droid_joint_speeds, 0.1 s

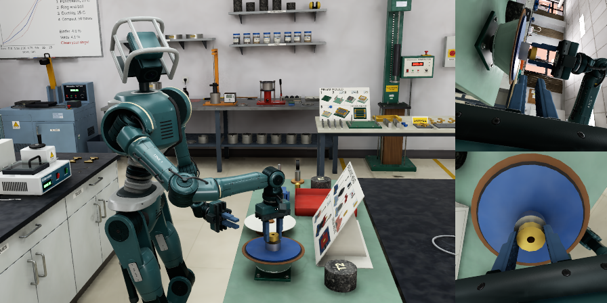R joints 55 29 -59 74 -122 92 85, 534 -198 894, -1 0 -100, -76 -65 0, 39. L joints 4 14 -65 92 -96 -29 18, 384 -97 889, 81 -59 0, 0 0 100, 15. Torso joints 482. Base. Camera 721 -1628 1564, -22 94 -25, 98 22 -3

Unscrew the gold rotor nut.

[0.15, 0.07, -0.26, -0.02, 0.21, -0.15, -1.94, 0.73, 0.00, 0.00, 0.00, 0.00, 0.00, 0.00, 0.00, 0.87, 0.000, 0.000, 0.000, 0.00]
